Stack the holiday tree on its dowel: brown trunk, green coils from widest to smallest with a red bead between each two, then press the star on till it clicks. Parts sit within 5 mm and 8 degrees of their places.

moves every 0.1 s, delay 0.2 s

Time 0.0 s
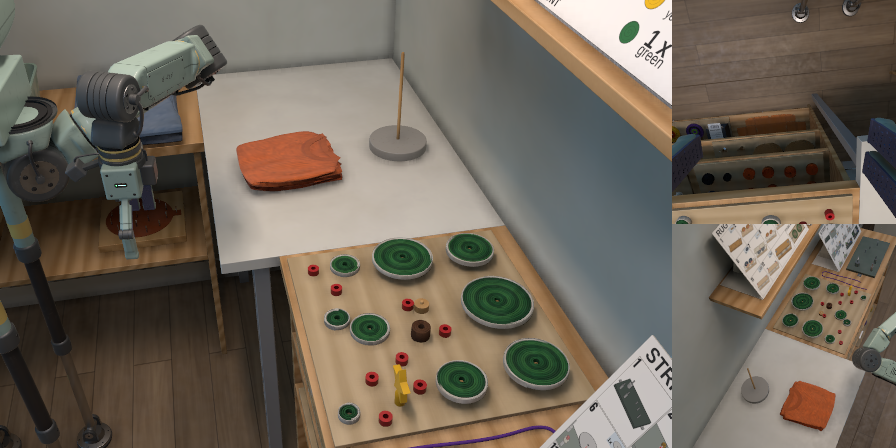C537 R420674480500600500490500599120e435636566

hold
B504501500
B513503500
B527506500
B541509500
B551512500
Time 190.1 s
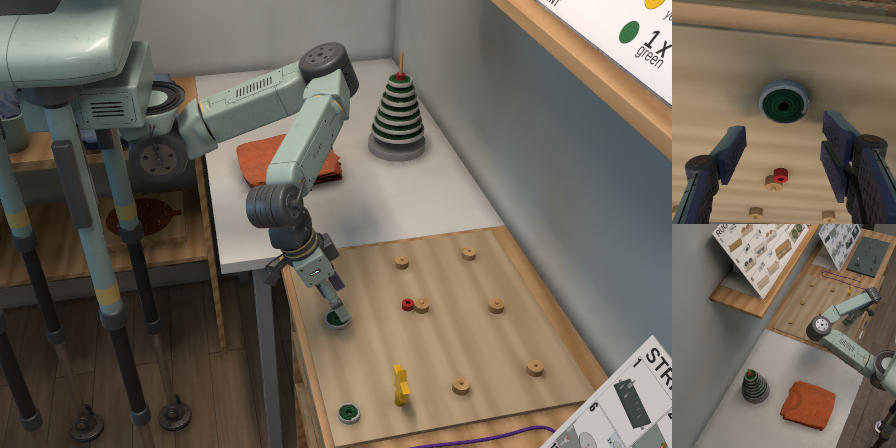C537 R502713480539591512470500596062e498642560

R500514501
R500510500
R500506500
hold
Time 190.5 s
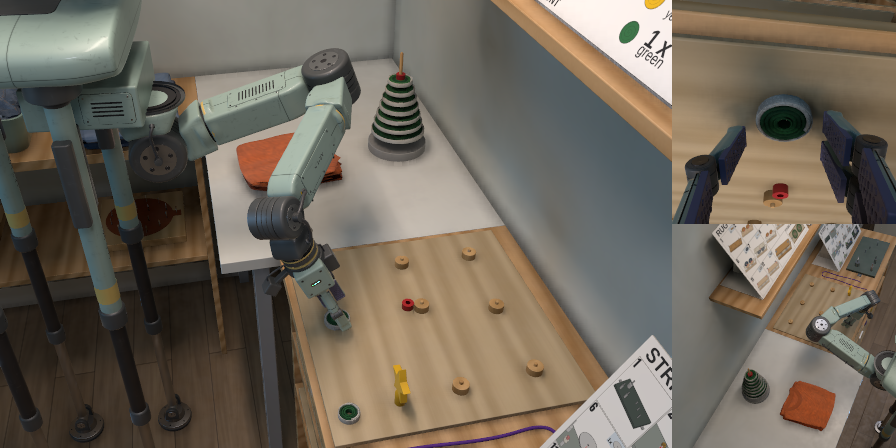C537 R502719480539591512470500596062e499645559

hold
R500500500500500500474
hold
hold
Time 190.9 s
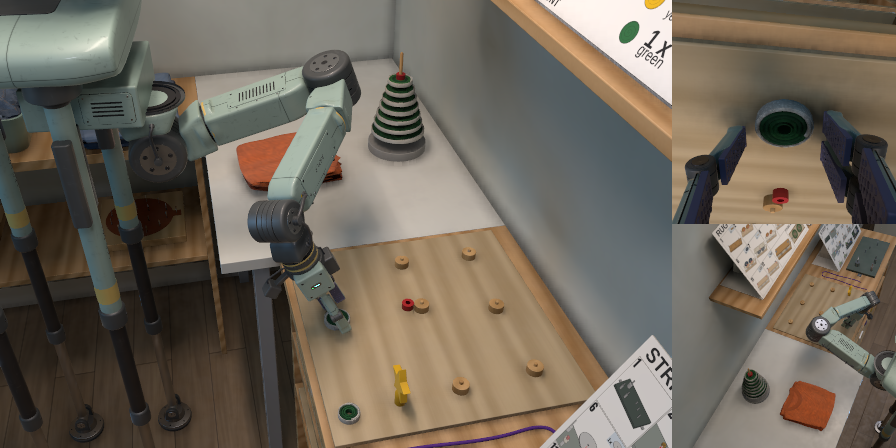C537 R502720480539591512470500596062e500645559

hold
hold
hold
hold
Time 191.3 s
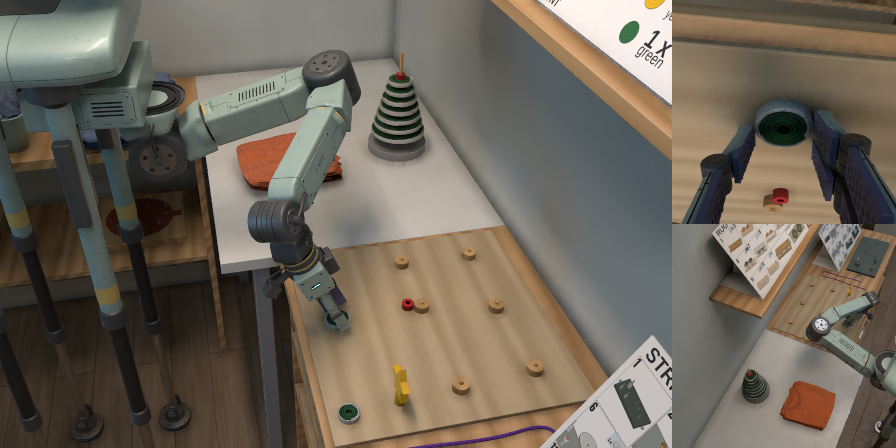C537 R502720480539591512470500596048e500645559

hold
hold
hold
R500494500
R500487501
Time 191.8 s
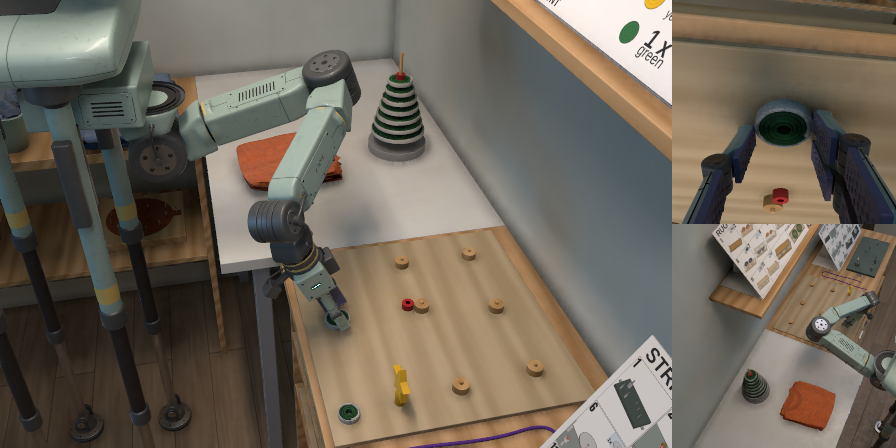C537 R502720480539591512470500596047e500645559

R501480508
R503476517
R505472530
R507470541
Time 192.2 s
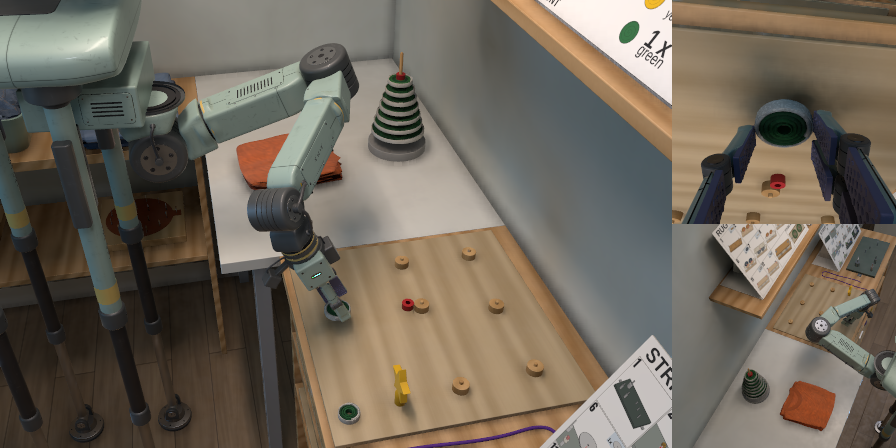C537 R502714482539591512471500596047e498643561

R508472546
R509474548
R509476549e475501551
R509477550500499500500
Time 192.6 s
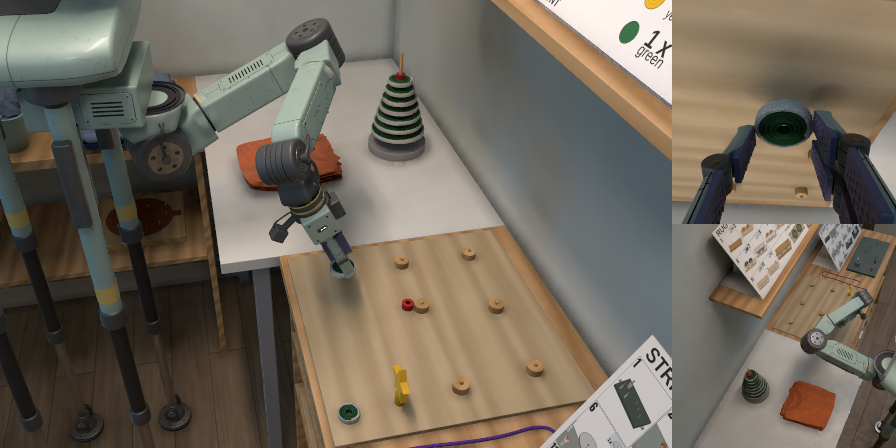C537 R505702499539591511471501596047e492638579

R510478550
R510478549
R510478550
R510479551
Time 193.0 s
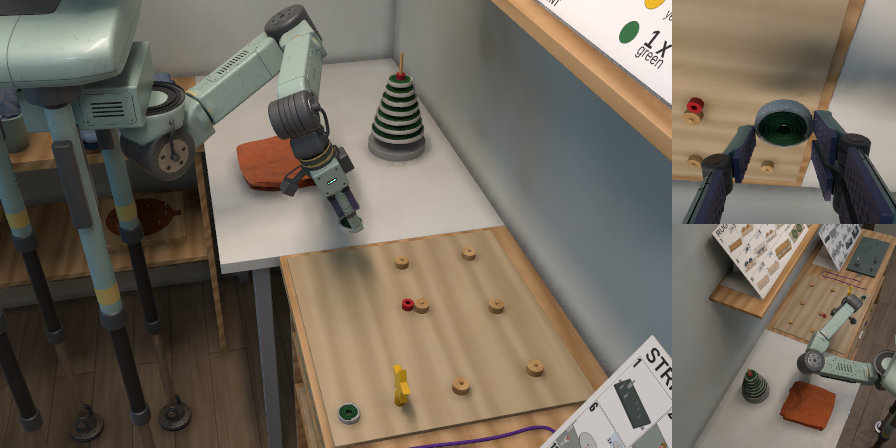C537 R509692520539591511470501595047e480639601

R510480550501499500500
R510480550
R511480551
R510481551
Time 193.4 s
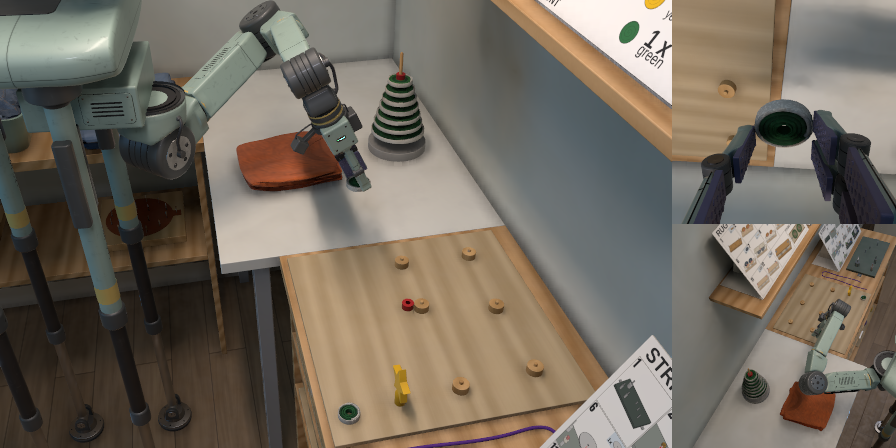C537 R512684538539591511470501595047e465643617

R510482550e462498518
R511482551e462496515
R511481552e468500512
R511482551e476508511
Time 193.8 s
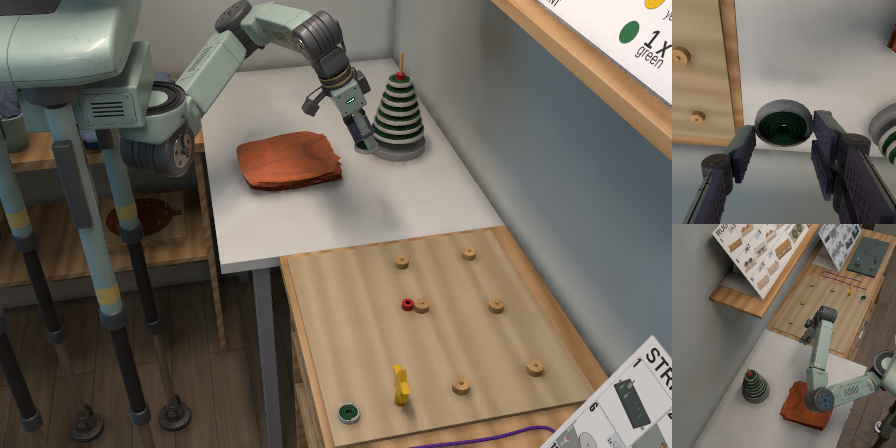C537 R517675562539591512470500595047e450646627

R512483551501499500500
R512484551
R512484551e477491503
R512484552e478488501
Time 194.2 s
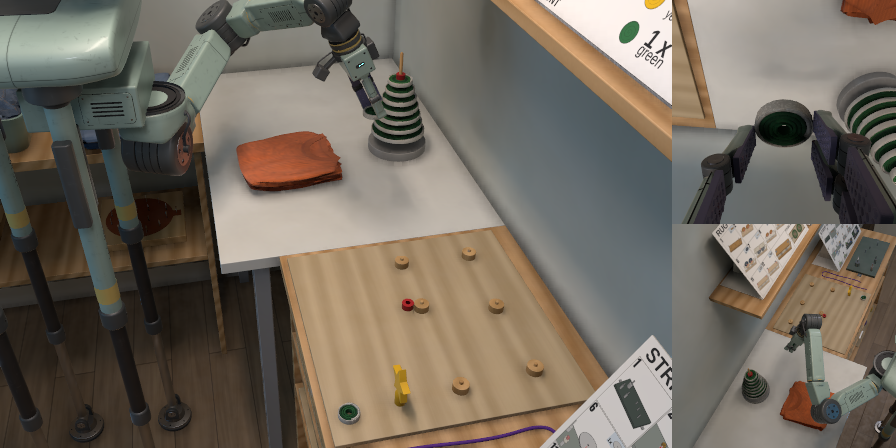C537 R522668584538592512469500595047e439648632

R513483552
R514486551
R515487551
R515488550
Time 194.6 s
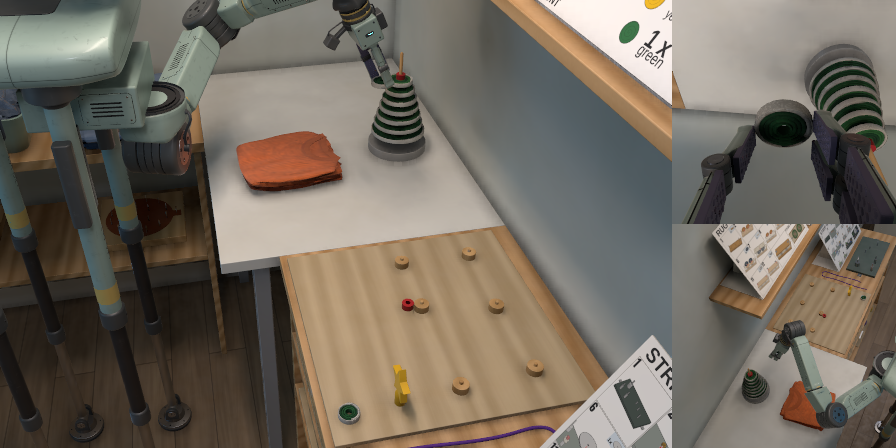C537 R527661605538592512469500595047e432645633

R516490548
R516492544
R516496537
R514499527
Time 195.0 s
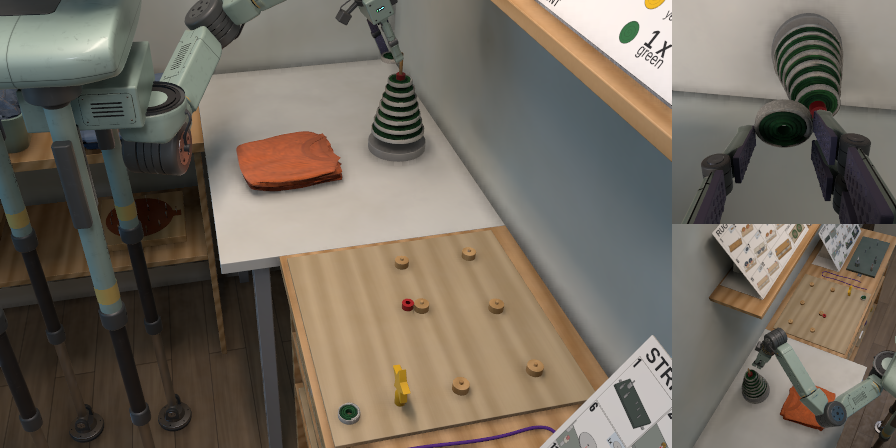C537 R534656626538592512469500595047e433645633

R512501518
R509502511
R505501504
hold
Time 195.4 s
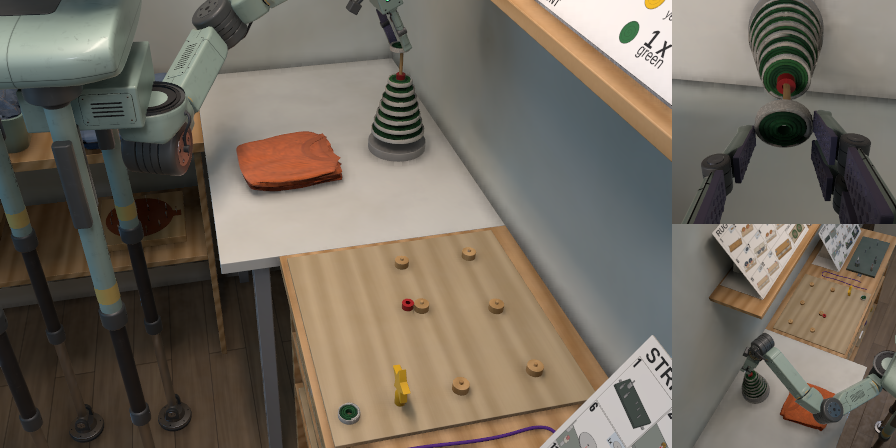C537 R539656637538592512469500595047e437645632

R500500500
hold
hold
R500502500
R500504499
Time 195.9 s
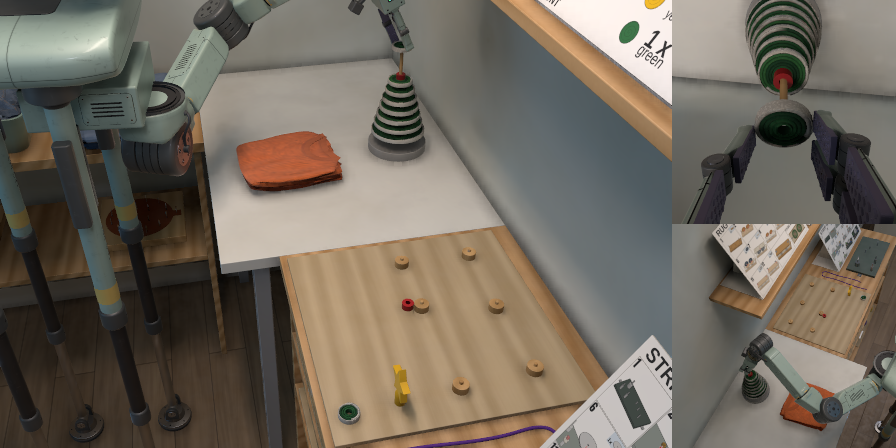C537 R540656638539591513469500595047e438645632

R500506500
R500508500
R500512500
R500515500
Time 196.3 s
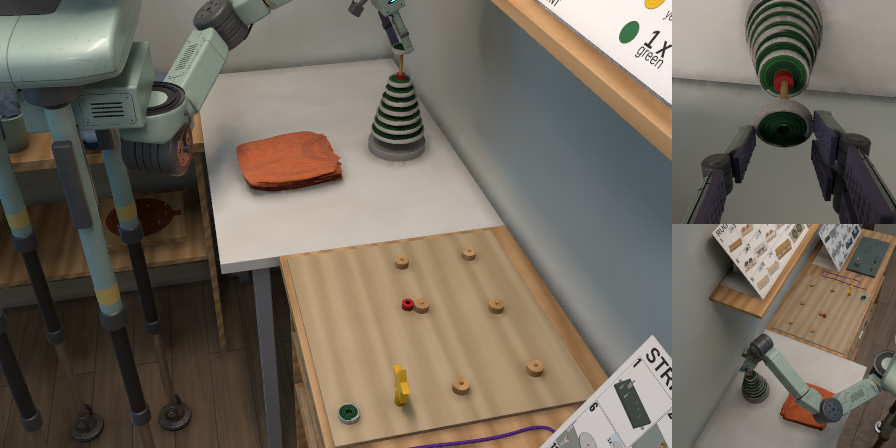C537 R540657638539591513469500595047e437646632

R500521500
R500524500
R500522500
R500515500
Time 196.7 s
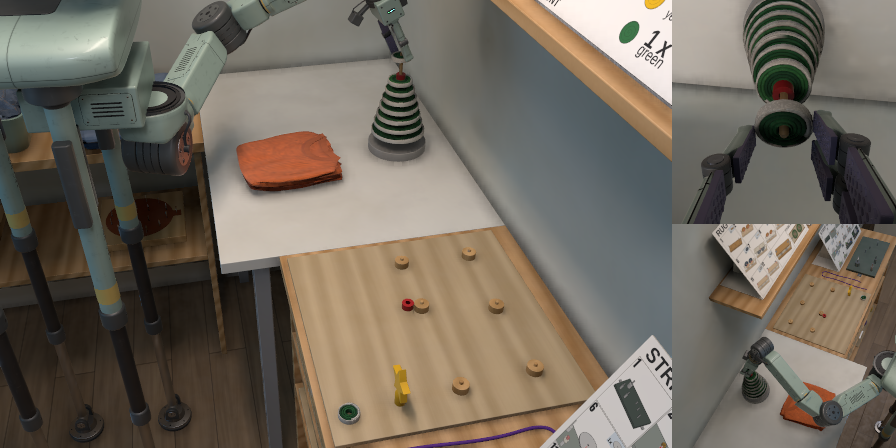C537 R540664638539591513469500595047e436649633

R499509500
R500505500500500500513
hold
hold
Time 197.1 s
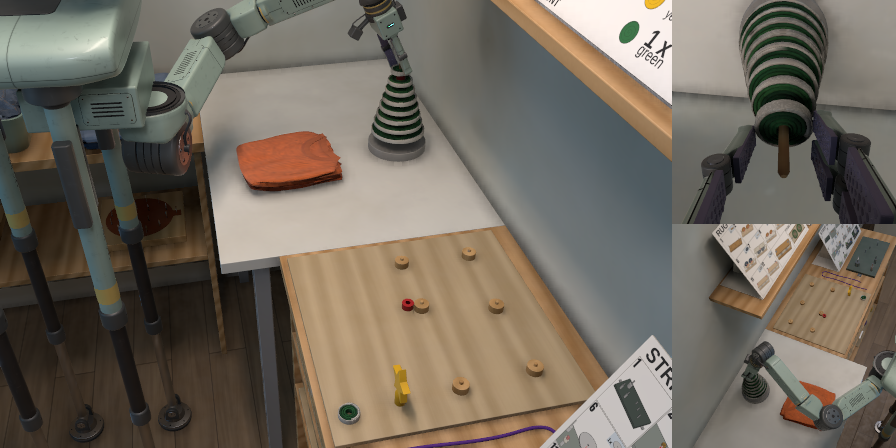C537 R540671638539591513469500595047e434653635

hold
hold
hold
R494497498
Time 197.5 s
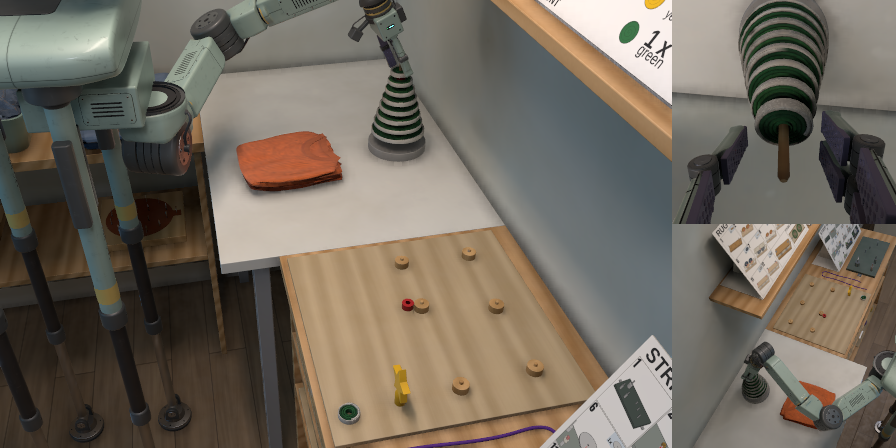C537 R540671638539591513469500595060e434654635

R487493496
R479489493
R476488490
R478491479
R484498467
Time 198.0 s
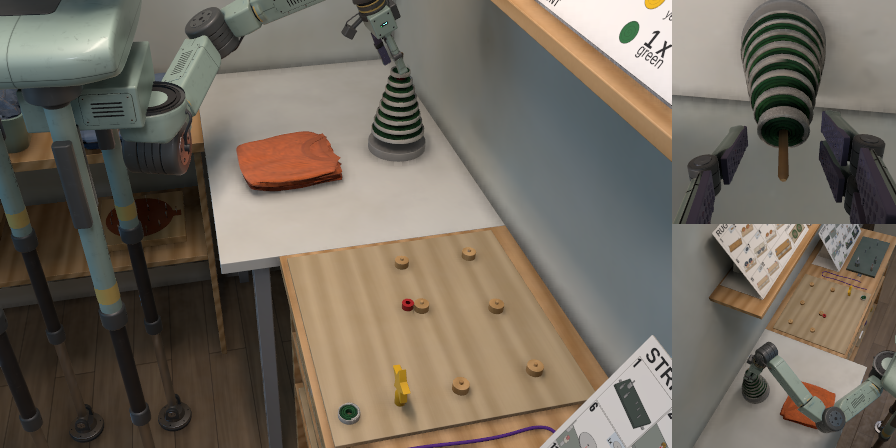C537 R535669636539591513469500595060e430653636

R490504454499502500500
R495509447499503501476
R498512443499504501500e511502499
R500513442500505501500e516501498
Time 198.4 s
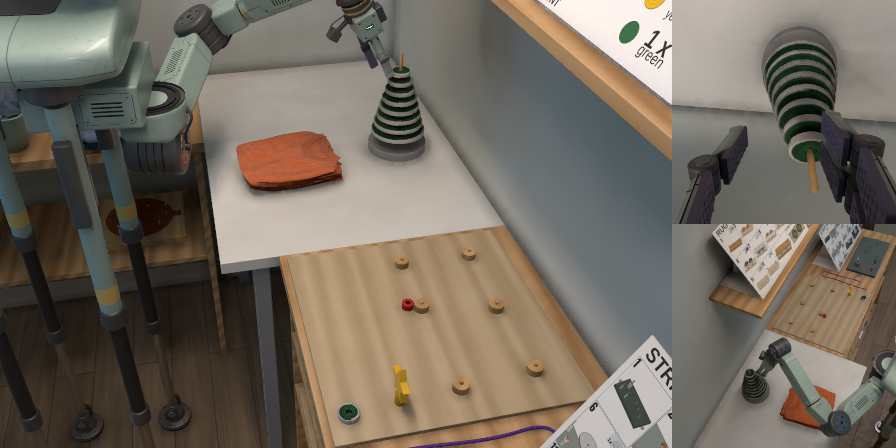C537 R528667623539591513470500595060e425651636

R501514444500506500500
R501514443499506500500
R502515444499506500500
R503515442499507500500
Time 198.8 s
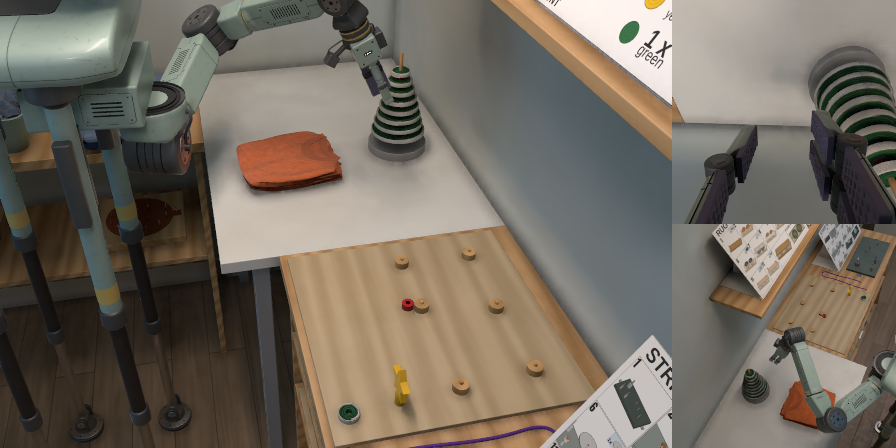C537 R527672600540591510476499597040e431651635

R503516444499507500500
R503515445499507500500
R503516444500508501500
R503517445500508501500
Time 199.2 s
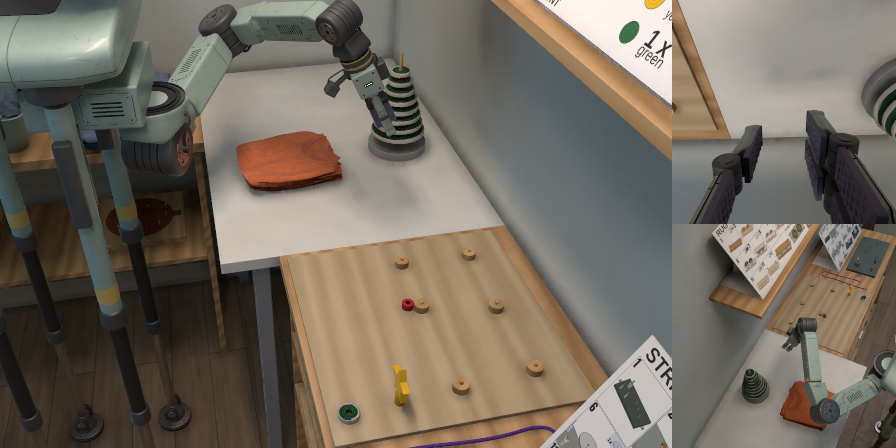C537 R528678579540591507484500599036e441650632

R504517444499507500500
R504517444499507500500
R504518445499507500500
R504519445500507500500
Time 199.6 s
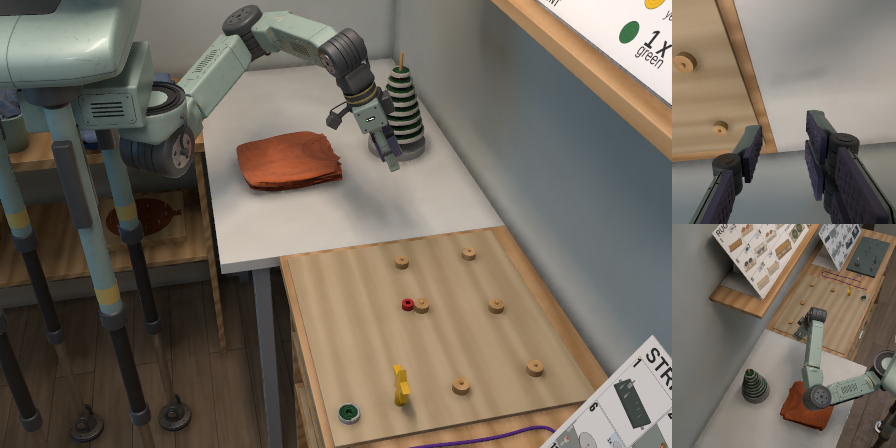C537 R529686553540592502495500600036e456648625

R504519445500506499500e539503470
R504519447499505499500e537504467
R504520446499505500500e535504466
R505521446499505500500e534504462
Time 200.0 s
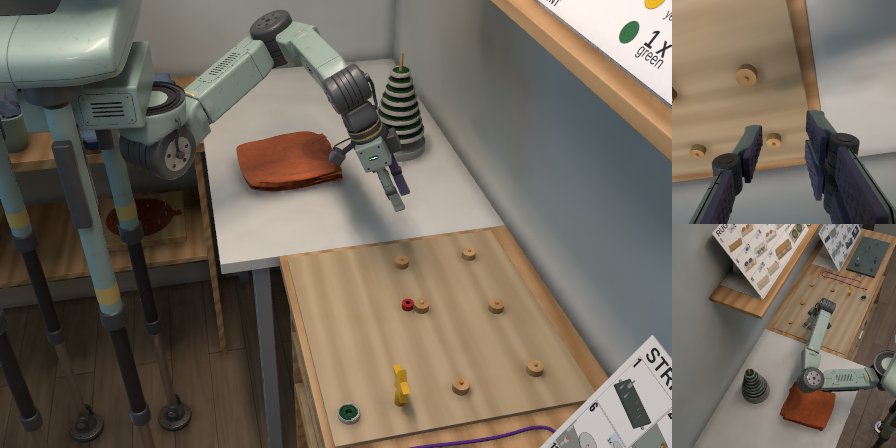C537 R531693532540592499504499600036e472647613

R505523446499505500500e532506461
R505524448500504500500e530507459
R504522455e525509463
R503519465
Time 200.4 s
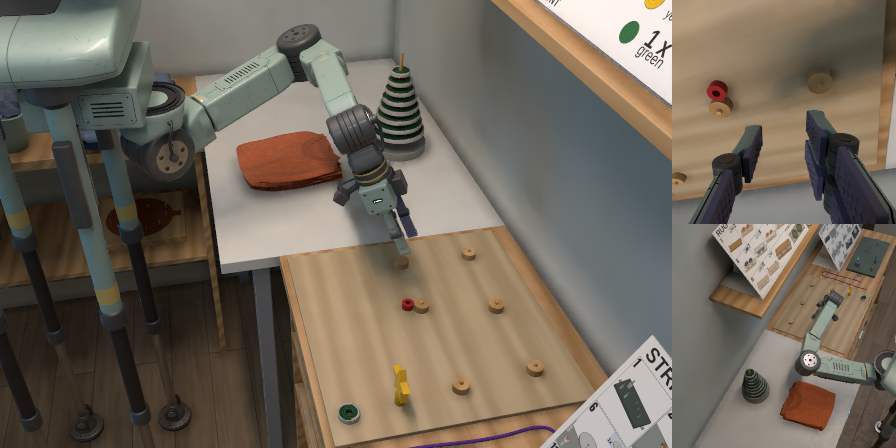C537 R533702507540592495511500599036e486649598

R502515476499500499500
R502511484
R501506493
hold
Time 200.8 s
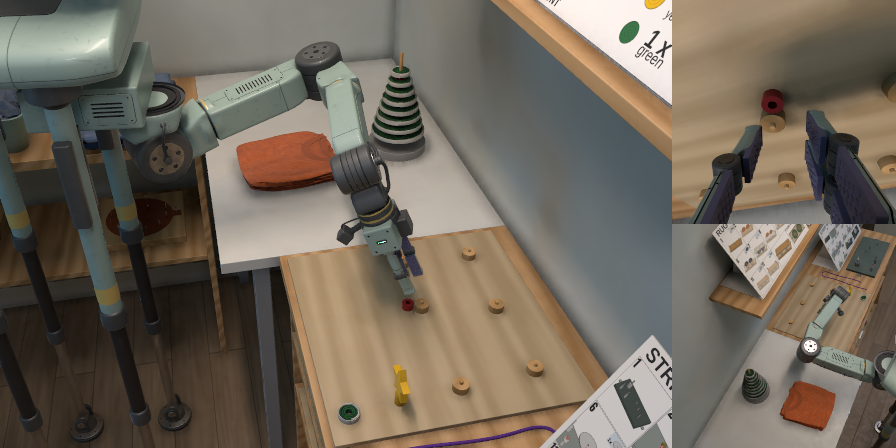C537 R534711491540592495513500599036e495652584

R500500500
hold
R500501500
R501507500
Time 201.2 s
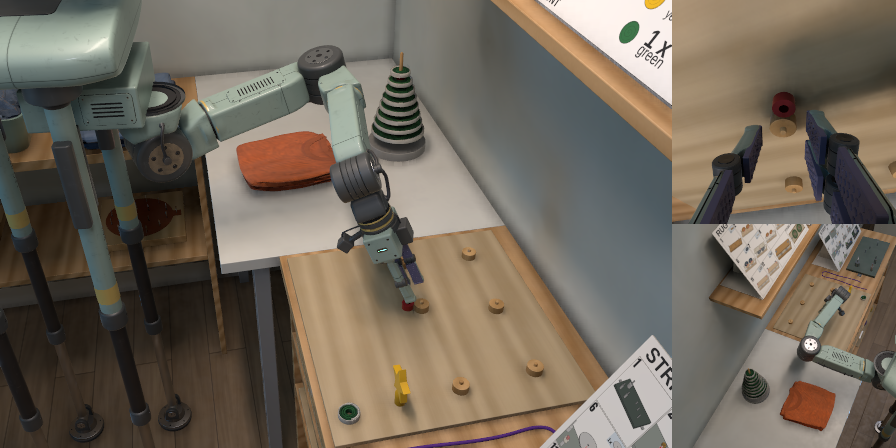C537 R534712490540591495513500599036e496653582

R501513500
R501515500
R500513500
R499510500
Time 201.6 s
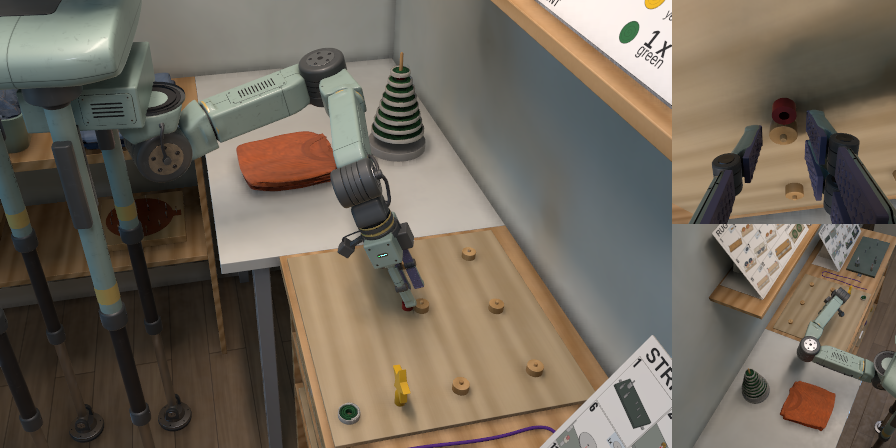C537 R535716489540591495513500599036e496654582

R500507500
hold
hold
R499500500500500500477
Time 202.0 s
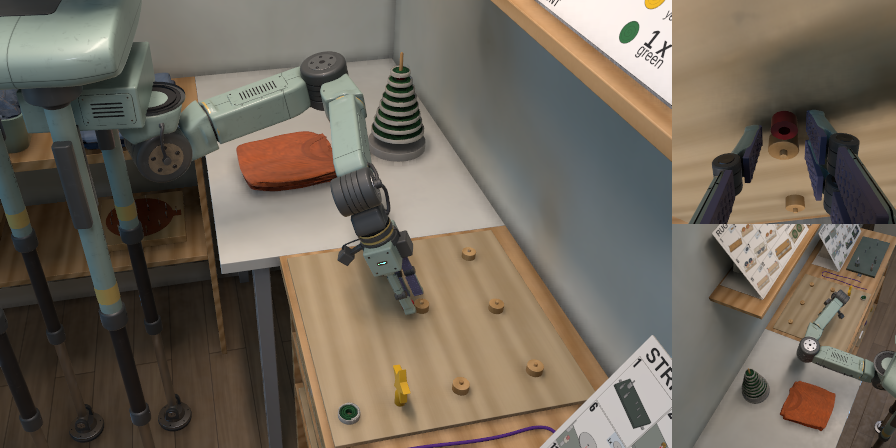C537 R535720489540591495513500599036e497656582

hold
R500500500
hold
hold
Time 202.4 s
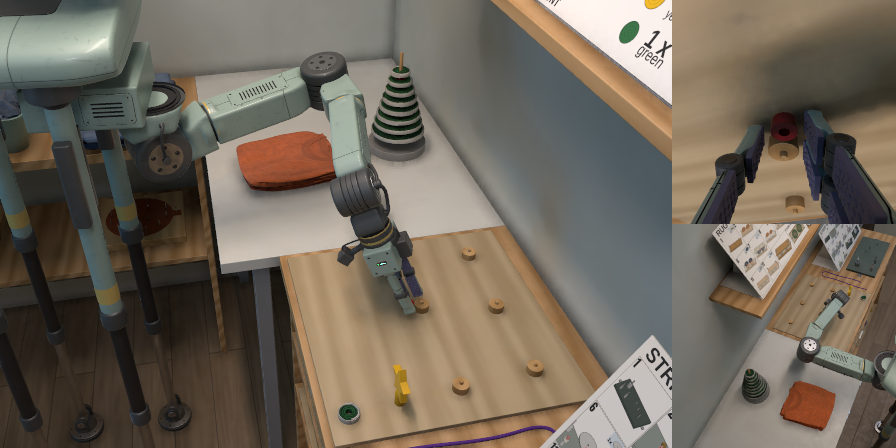C537 R534720490540591495513500599029e497656582

hold
hold
hold
R500500500500500500490
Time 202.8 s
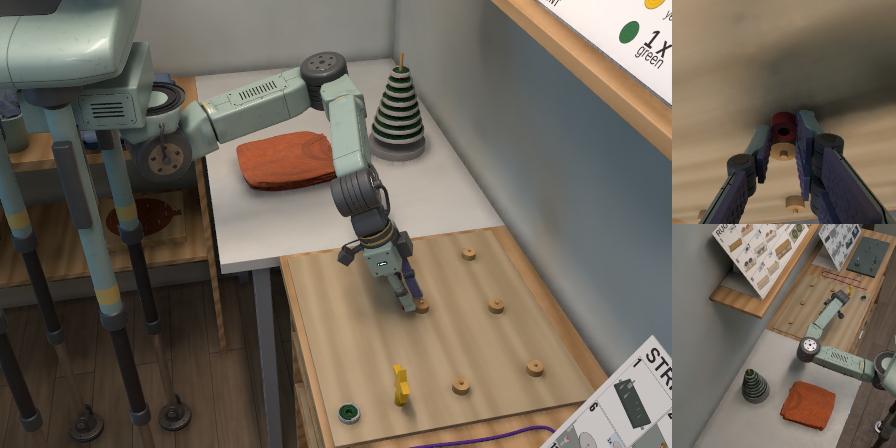C537 R534720489540591495513500599020e497656582

hold
hold
hold
hold
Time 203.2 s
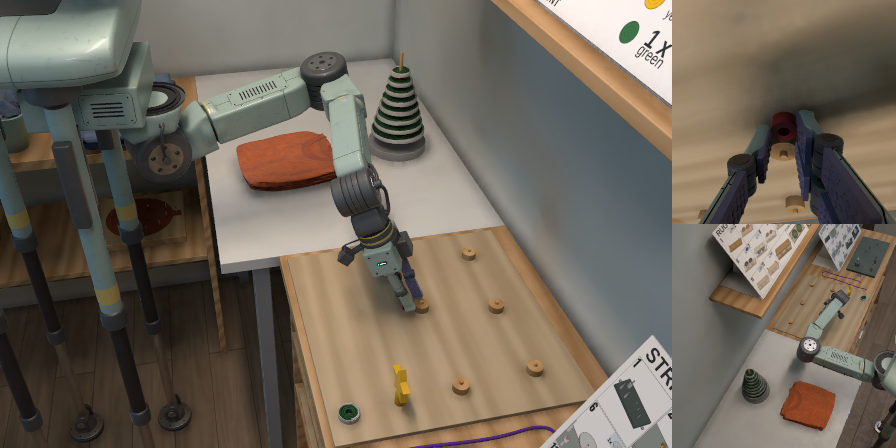C537 R534720489540591495513500599020e497656582

R500493501
R500486502
R500479508
R500476516
R500473529
R500471539500498500500
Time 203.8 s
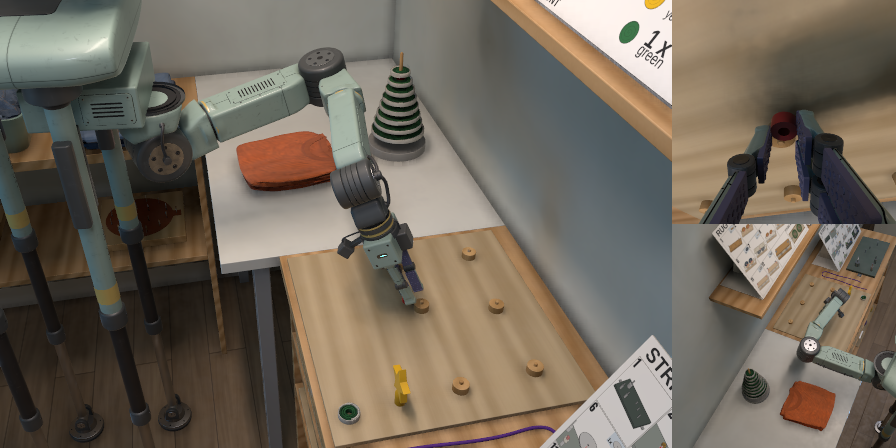C537 R534715491540591495513500599020e495654583

R500472545500496500500
R501473548500496501500e474493536
R501476549500495501500e473496535
R501477550501494500500e471495533
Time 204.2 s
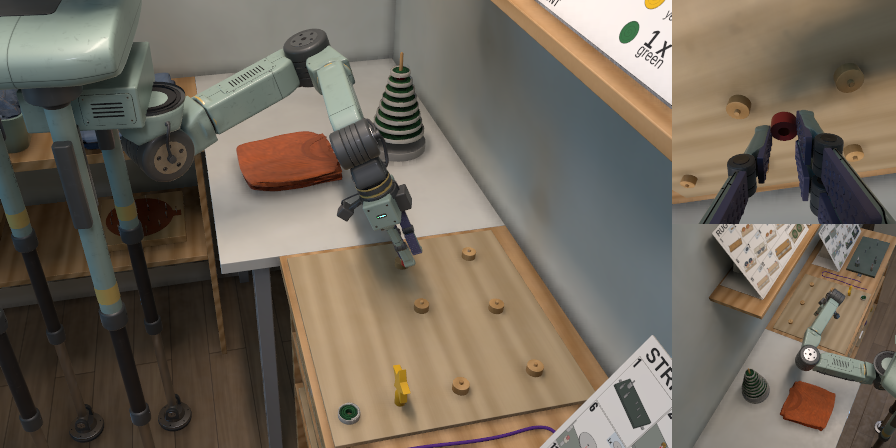C537 R534703506541591495511500599020e487648596

R501477551501494500500e470496530
R501478549501494500500
R501479550500493501500
R501479551500493500500
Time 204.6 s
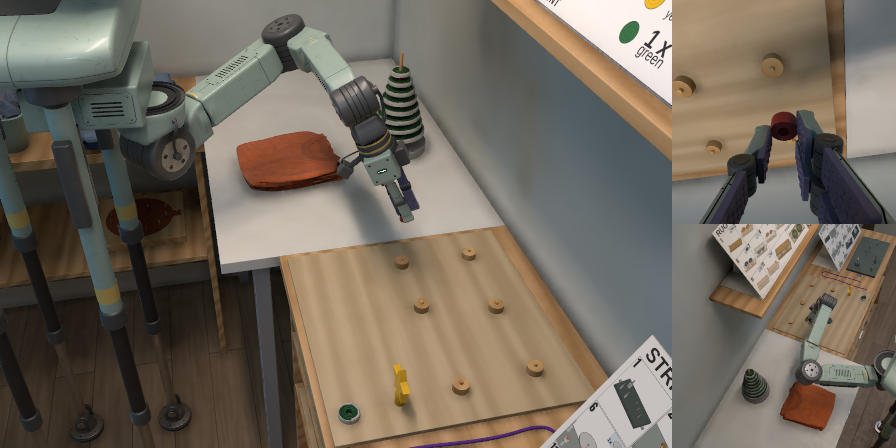C537 R535693526541591498503500600020e475647610

R501480551500493500500
R501481550501493500500
R501481550501493500500
R501480552501493500500
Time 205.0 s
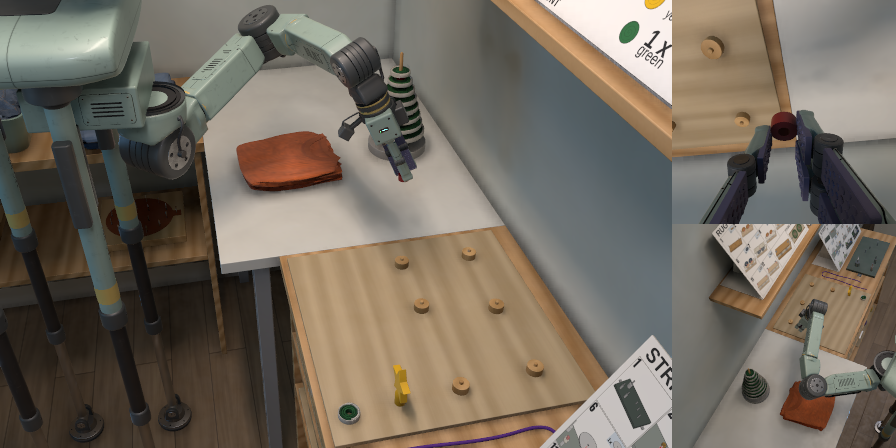C537 R535684548541591502494501600020e462646621

R501481552500493500500
R501482550500493500500
R502482552500493500500
R501482552501494500500
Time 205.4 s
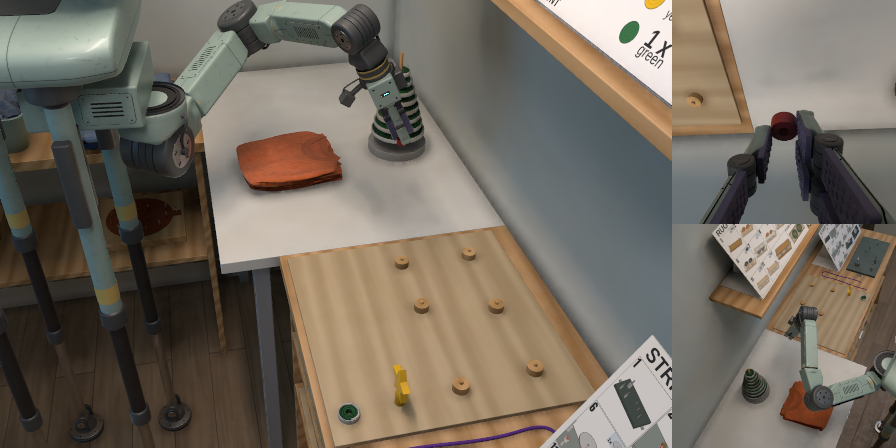C537 R535676569540591506484501599020e450646627

R502482552501494500500
R502483551501494500500
R502483553500495500500
R502484552500496500500
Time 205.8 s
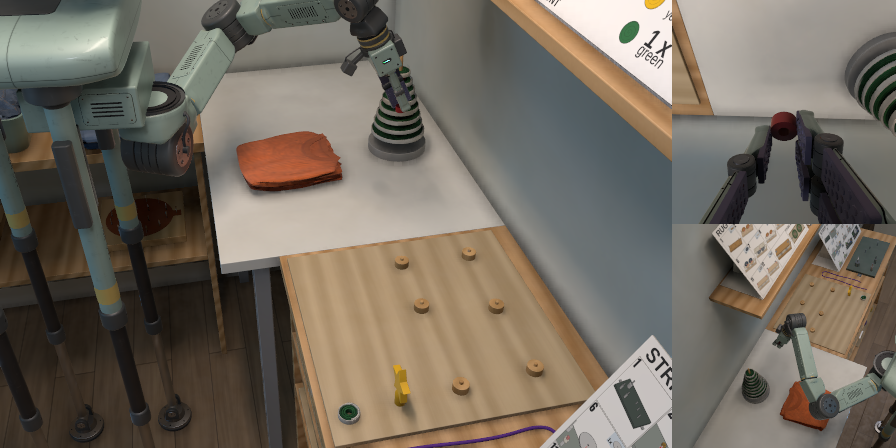C537 R536669590540591510475501597020e442645630

R503485553501497500500
R503485552501498500500
R503487549
R504488545
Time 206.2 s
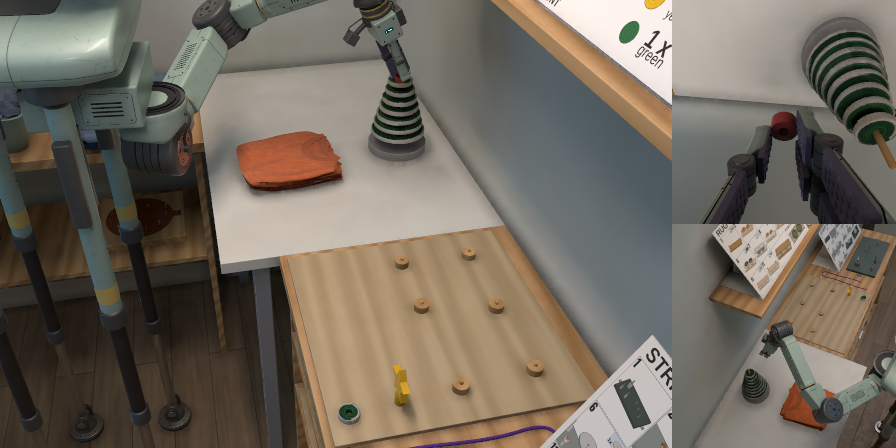C537 R537662609539592511470501595020e437645632

R504492539
R504495530
R504497521
R503498513
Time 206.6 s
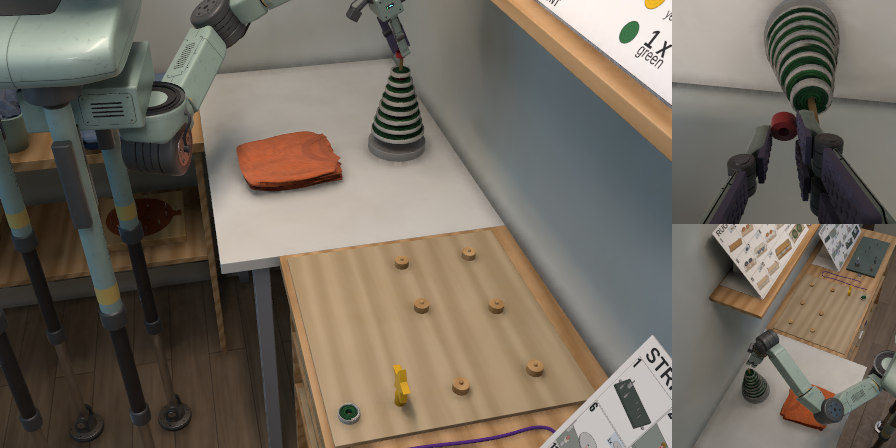C537 R538657629538592511469501595020e436644632

R502500506
hold
hold
hold
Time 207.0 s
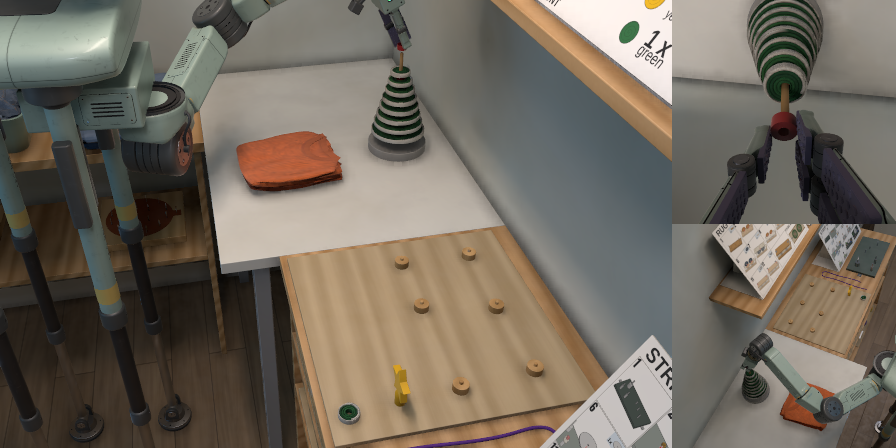C537 R540656638538591512469500595020e437644631

R500502500
R500504500
R500506500
R500507500
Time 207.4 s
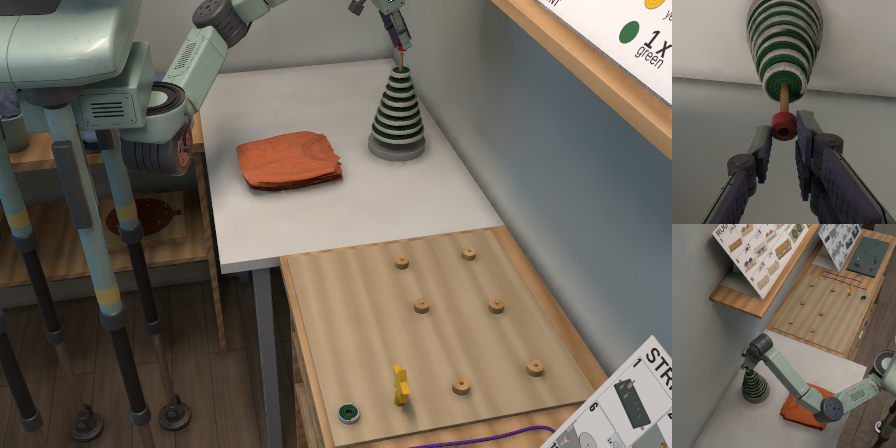C537 R540657638539591512469500595020e437644631

R500509500
R500512500
R500517500
R500520500e497514505
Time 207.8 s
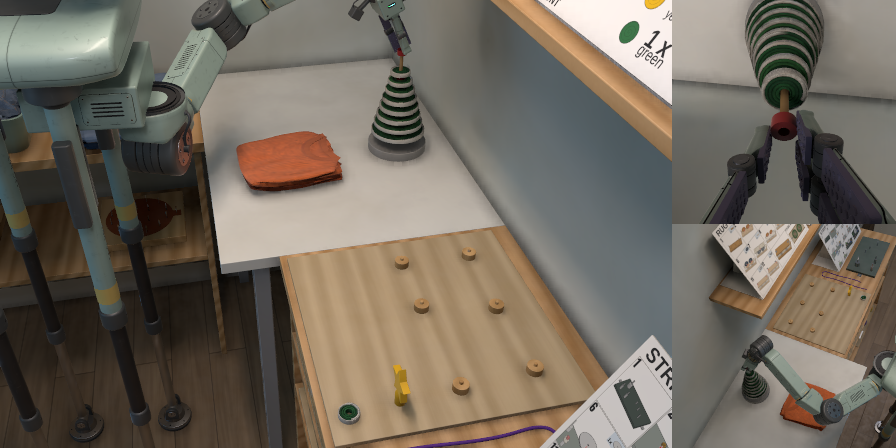C537 R540660638539591512469500595020e437646632

R500518500
R500513500
R500507500
R500504500500499500514
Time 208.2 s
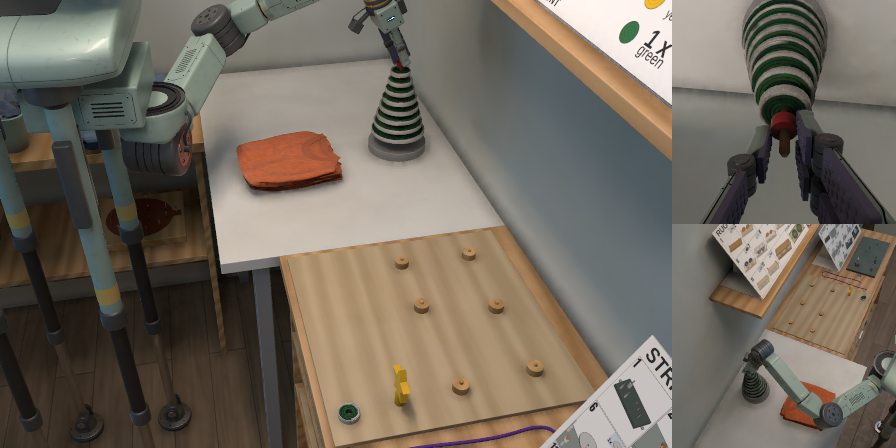C537 R540668638539591512469500595020e435651634

hold
R500501500500500500500
hold
hold
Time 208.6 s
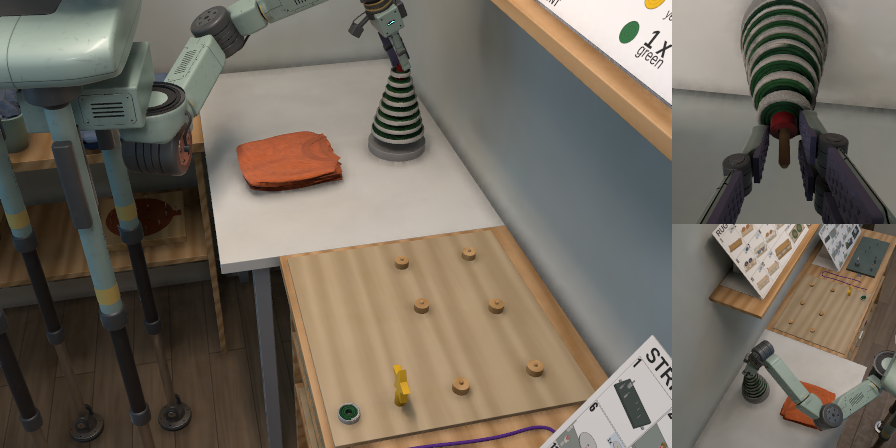C537 R540669638539591513468500595029e435652634

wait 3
R494496498
R487493496
R479489493
R475488490500500500517
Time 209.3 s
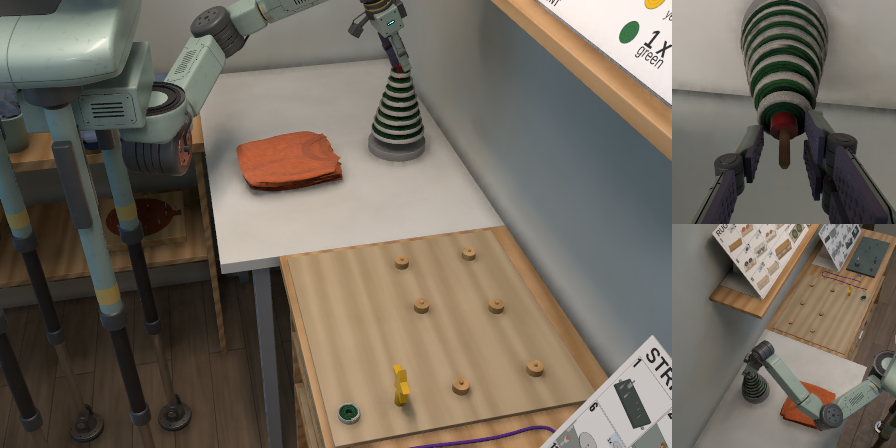C537 R539669637539591513468500595034e434652634

R477490479
R481495467
R485500455
R488504447
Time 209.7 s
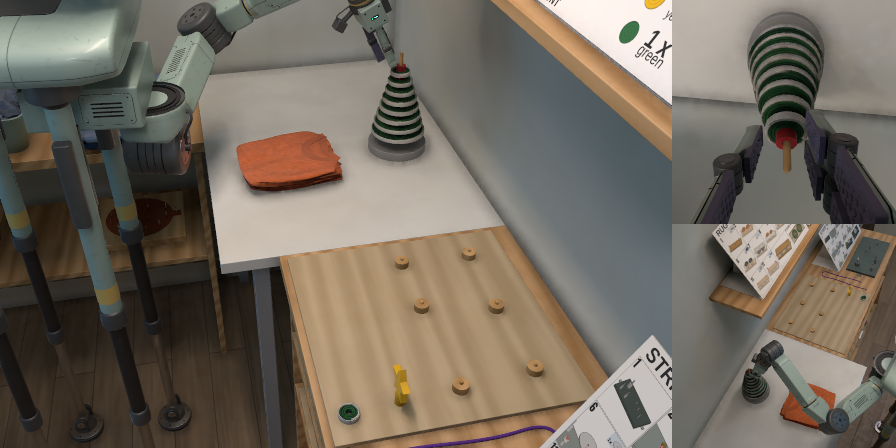C537 R530664632539591513468500595038e427650635

R490506443
R491507442
R492508442
R492508442
